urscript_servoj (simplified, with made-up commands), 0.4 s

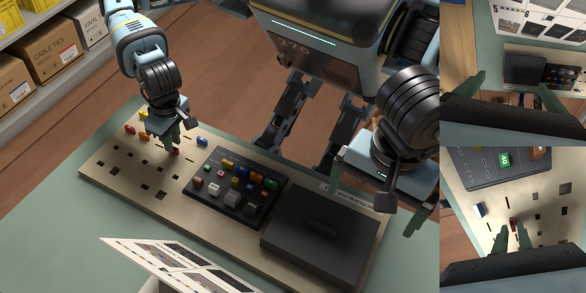R joints 130 36 -98 104 93 -84 -28, 510 -149 56, 0 0 -100, 99 11 0, 20. L joints 154 47 -97 80 108 -108 35, 555 332 285, 0 0 -100, 0 -100 0, 110. Torso joints 296. Camera 941 368 819, -49 -42 -76, -61 79 -3
right: servoj([2.2648, 0.6209, -1.7149, 1.8236, 1.6246, -1.4677, -0.4898])
right: rq_move(209)
left: servoj([2.6851, 0.8181, -1.6941, 1.3972, 1.8848, -1.8808, 0.6074])
left: rq_move(0)
set_torso([0.296])

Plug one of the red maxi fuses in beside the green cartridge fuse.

right: servoj([2.2501, 0.6159, -1.7491, 1.8221, 1.6025, -1.4295, -0.4861])
right: rq_move(229)
left: servoj([2.6871, 0.8175, -1.6932, 1.3959, 1.8853, -1.8828, 0.6071])
set_torso([0.295])
